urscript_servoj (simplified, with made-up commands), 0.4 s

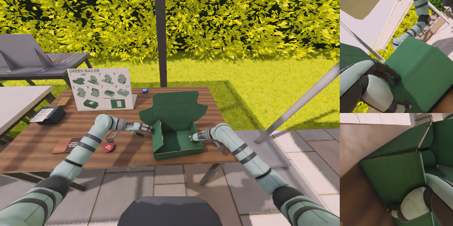R joints 21 33 -25 98 78 -69 -58, 474 -151 18, 48 0 -88, -6 100 -3, 6, tips 12 32 103, 18 50 104, 4 51 104. L joints 26 33 -16 85 129 -86 -51, 453 131 99, 3 -55 -84, -4 84 -55, 49, tips 13 -15 105, 19 -78 105, 3 -75 109. Torso joints 291. Base. Head 0 42. Camera 113 1 621, 69 0 -72, 0 -100 0
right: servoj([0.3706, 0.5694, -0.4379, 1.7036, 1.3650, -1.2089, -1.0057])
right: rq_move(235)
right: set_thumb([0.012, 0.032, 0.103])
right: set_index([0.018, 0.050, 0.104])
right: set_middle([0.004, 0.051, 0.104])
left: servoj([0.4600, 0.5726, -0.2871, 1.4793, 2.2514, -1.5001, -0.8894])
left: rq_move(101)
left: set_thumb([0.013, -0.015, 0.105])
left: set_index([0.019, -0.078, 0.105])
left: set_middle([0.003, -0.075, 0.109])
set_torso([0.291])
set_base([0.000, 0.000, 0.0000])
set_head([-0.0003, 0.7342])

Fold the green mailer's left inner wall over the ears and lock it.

right: servoj([0.3462, 0.5498, -0.4320, 1.6885, 1.3346, -1.1558, -1.0720])
right: rq_move(255)
right: set_thumb([0.013, 0.049, 0.095])
right: set_index([0.018, 0.047, 0.103])
right: set_middle([0.004, 0.050, 0.103])
left: servoj([0.4633, 0.5745, -0.2882, 1.4810, 2.2478, -1.4977, -0.8795])
left: rq_move(145)
left: set_index([0.018, -0.063, 0.105])
left: set_middle([0.003, -0.062, 0.105])
set_head([-0.0024, 0.7335])
